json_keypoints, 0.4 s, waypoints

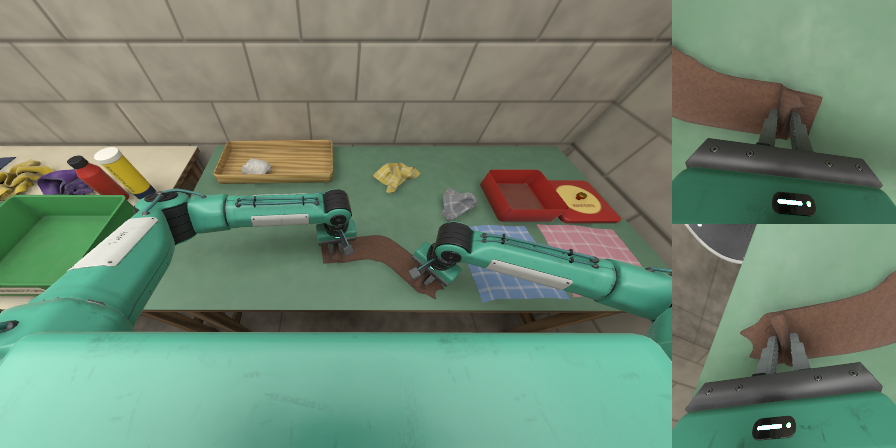R 389 -265 19, 1 0 -100, 75 67 0, 19. L 485 0 21, -1 0 -100, -17 99 0, 19. Base. Head 0 54. Camera 128 -2 661, 58 0 -81, 0 -100 0
{"right": {"points": [388.0, -264.9, 139.0, 374.4, -278.3, 18.9, 403.6, -252.2, 19.1]}, "left": {"points": [485.3, -0.5, 141.1, 481.4, 19.0, 21.1, 488.0, -19.6, 21.0]}, "base": [0.0, 0.0, 0.000], "head": [0.002, 0.948]}

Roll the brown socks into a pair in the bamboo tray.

{"right": {"points": [382.4, -270.2, 139.1, 363.1, -288.5, 19.0, 403.4, -252.5, 19.2]}, "left": {"points": [484.0, 7.5, 140.6, 478.6, 34.4, 20.7, 487.8, -18.9, 20.5]}, "base": [0.0, 0.2, 0.000]}
